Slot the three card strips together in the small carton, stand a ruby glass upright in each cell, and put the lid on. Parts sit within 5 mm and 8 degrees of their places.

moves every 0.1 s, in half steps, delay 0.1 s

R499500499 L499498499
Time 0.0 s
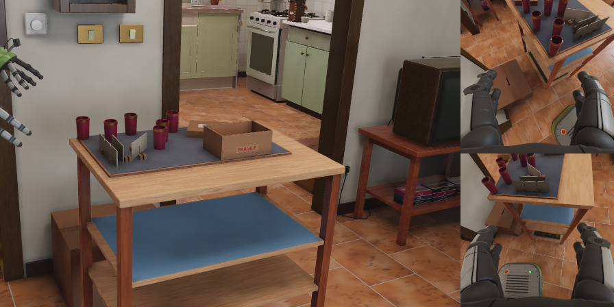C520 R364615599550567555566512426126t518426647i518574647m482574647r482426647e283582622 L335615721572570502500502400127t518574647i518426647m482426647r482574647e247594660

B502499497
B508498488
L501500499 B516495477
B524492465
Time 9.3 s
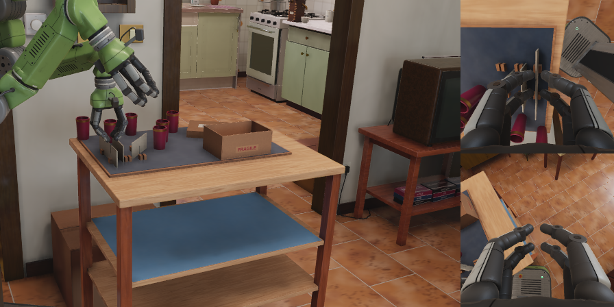C520 R456583576563577502497505400010t518487647i518513646m482513646r482487646e365592565 L418634651507600504412508453010t518513646i518487646m482487646r482513646e342587670

hold
hold
hold
L500506500
L501514499499498501500
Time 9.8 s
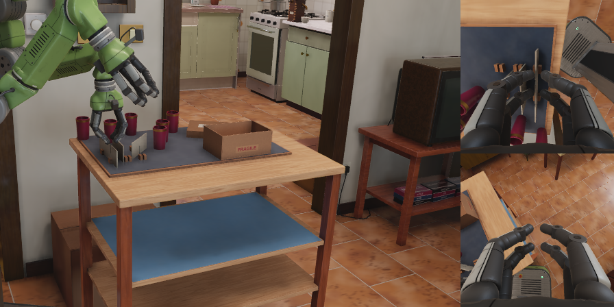C520 R456583576563577502497505400010t518487647i518513646m482513646r482487646e365592565 L418635651507600504412508453010t518513646i518487646m482487646r482513646e341587670

L501520499
L500520500
L499520499
L497516500
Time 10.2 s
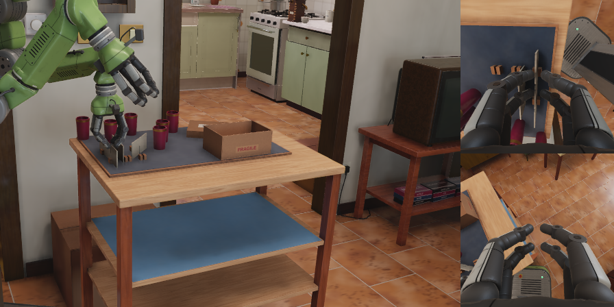C520 R456583576563577502497505400010t518487647i518513646m482513646r482487646e365592565 L418639650506600503412507452010t518513646i518487646m482487646r482513646e341588669

L497508500
hold
hold
hold
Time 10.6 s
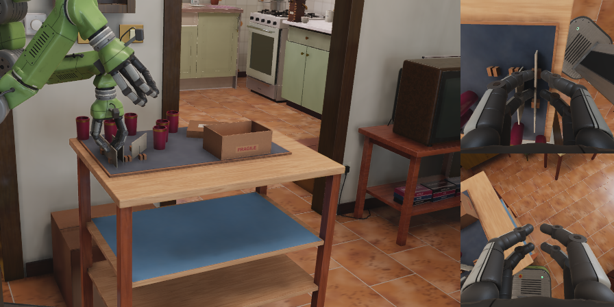C520 R456583576563577502497505400010t518487647i518513646m482513646r482487646e365592565 L418642650506600503412507452010t518513646i518487646m482487646r482513646e341589670

Lt500495500i500504500m500504500r500496500
hold
Lt500495500i500505500m500505500r500495500
Lt500495500i500505500m500505500r500495500
L500492500i500499500m500499500r500495500
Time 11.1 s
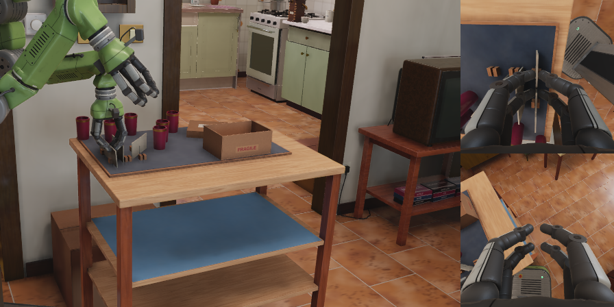C520 R456583576563577502497505400010t518487647i518513646m482513646r482487646e365592565 L418642650506600503412507452002t518508646i518490647m482490647r482509646e341588670

L500480500t500496498i500507497m500507497r500494497
L501456501t500487492i500521488m500521488r500481489
L506428503500502500500t500479487i500534479m500534479r500471481e515494493
L521414510500508500500t500477485i500535477m500535477r500469478
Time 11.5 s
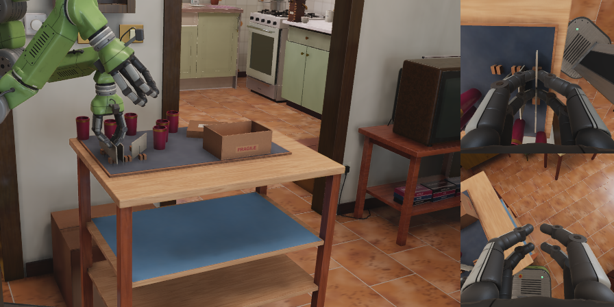C520 R456583576563577502497505400010t518487647i518513646m482513646r482487646e365592565 L418637651506600503412507452000t518506646i518492646m482492646r482506646e341587669

L544416518500516500500t500478486i500534478m500533478r500469479
L564430526500524503500
L581448531500530503500
L591466535500534503500
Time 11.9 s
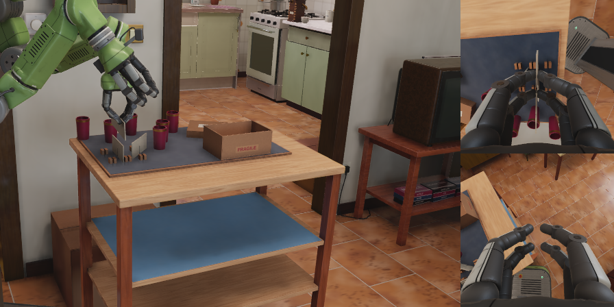C520 R456583576564577502497505400010t518487647i518513646m482513646r482487646e365592565 L427619654506600502407506463000t518505645i518493646m482493645r482505645e353584665

L593480539501534501500
L591490538500534500500
L591496535500534500500
L593498537500536500500
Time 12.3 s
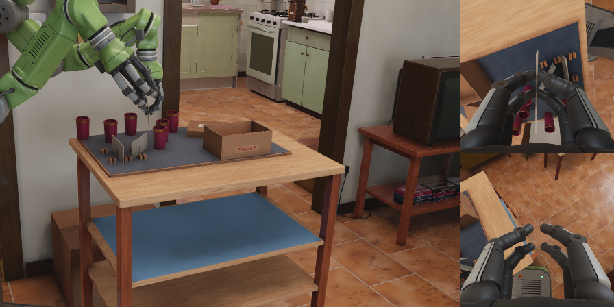C520 R456583576563577502497505400010t518487647i518513646m482513646r482487646e365592565 L448615662504600500401504487000t518505645i518493646m482493645r482505645e374582662

L591500538500536500500
L591500538501534499500
L591498535501534499500
L591498535503534500500
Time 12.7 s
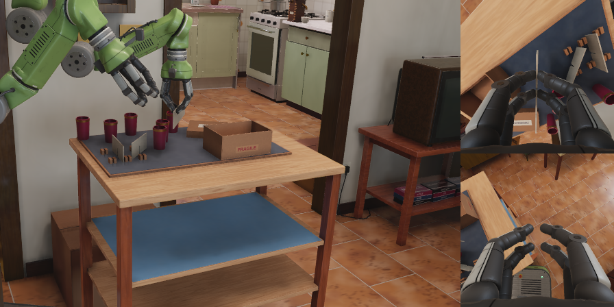C520 R456583576563577502497505400010t518487647i518513646m482513646r482487646e365592565 L468615671502600499401502514000t518505645i518493646m482493645r482505645e395580665

L591500535503534500500
L593500534500536500500
L594498535501536499500
L588498535501534499500
